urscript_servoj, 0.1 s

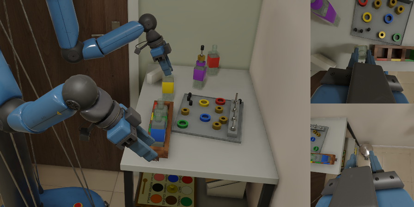R joints 14 16 112 25 -93 -30, 609 -247 273, 60 29 -74, 44 -90 0, 42. L joints 31 0 116 10 -92 -23, 463 399 148, 42 4 -91, 10 -99 0, 24. Torso joints 808. Base. Camera 818 -838 807, -26 80 -54, 94 33 2
servoj([0.2397, 0.2743, 1.9631, 0.4424, -1.6279, -0.5268]) # right
rq_move(141) # right
servoj([0.5413, -0.0063, 2.0164, 0.1817, -1.6109, -0.3945]) # left
rq_move(190) # left
set_torso([0.808])
set_base([0.000, 0.000, 0.0000])

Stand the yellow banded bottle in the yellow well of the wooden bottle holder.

servoj([0.5431, 0.0071, 2.0436, 0.1861, -1.6525, -0.3964]) # left
rq_move(225) # left
